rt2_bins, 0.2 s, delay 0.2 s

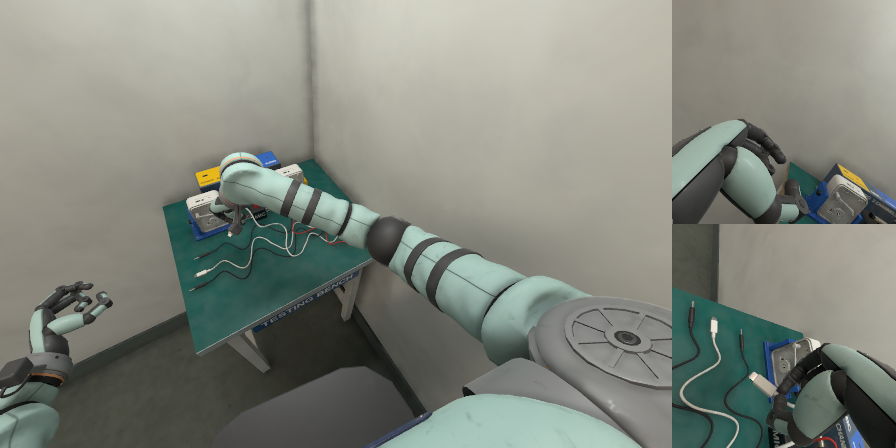R 561 47 920, 11 -16 -98, 63 77 -6, 0, tips 14 32 91, 16 45 92, 6 38 53. L 440 279 969, 70 -69 -19, -71 -71 -4, 12, tips 14 -22 91, 15 -56 92, 5 -36 62. Base. Head -21 45. Camera 122 -28 1386, 58 -26 -77, -36 -93 4

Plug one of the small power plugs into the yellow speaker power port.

0 154 106 137 104 87 168 255 128 129 128 129 127 128 128 128 128 128 128 128 128 128 128 218 128 128 128 128 128 128 128 128 128 128 128 128 128 128
